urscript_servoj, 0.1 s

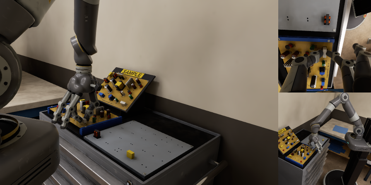R joints 17 37 33 111 -40 48 -131, 550 87 49, -3 1 -100, -87 49 3, 7, tips 0 -16 176, 30 97 176, 0 14 178, -30 101 174. Torso joints 899. Base. Camera -177 -329 378, 93 25 -26, 27 -96 5
servoj([0.3008, 0.6410, 0.5731, 1.9437, -0.7034, 0.8447, -2.2935])
rq_move(244)
set_thumb([0.000, -0.016, 0.176])
set_index([0.030, 0.097, 0.176])
set_middle([0.000, 0.014, 0.178])
set_ring([-0.030, 0.101, 0.174])
set_torso([0.899])
set_base([0.000, 0.000, 0.0000])

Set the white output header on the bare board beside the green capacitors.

servoj([0.2967, 0.6514, 0.5671, 1.9433, -0.7079, 0.8336, -2.2854])
rq_move(255)
set_thumb([0.000, -0.008, 0.173])
set_middle([0.000, 0.001, 0.173])
set_base([0.000, 0.000, -0.0002])
